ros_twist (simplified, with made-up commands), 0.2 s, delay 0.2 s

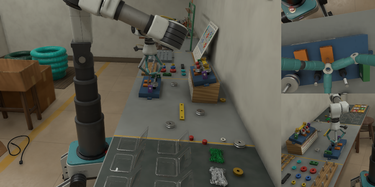R 361 79 53, 0 0 -100, 82 57 0, 13, tips 0 -13 166, 11 7 167, -12 6 167. Base. Camera 102 -1157 544, 15 89 -42, 99 -16 0

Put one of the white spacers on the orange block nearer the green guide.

twist: {linear: {x: 0.000, y: 0.001, z: -0.058}, angular: {x: 0.00, y: 0.00, z: 0.00}}
gripper: {position: 0.000}
thumb: {thumb_x: 0.000, thumb_y: 0.000, thumb_z: 0.000}
index: {index_x: 0.000, index_y: 0.000, index_z: 0.000}
middle: {middle_x: 0.000, middle_y: 0.000, middle_z: 0.000}
cmd_vel: {linear: {x: 0.000, y: 0.000}, angular: {z: 0.00}}
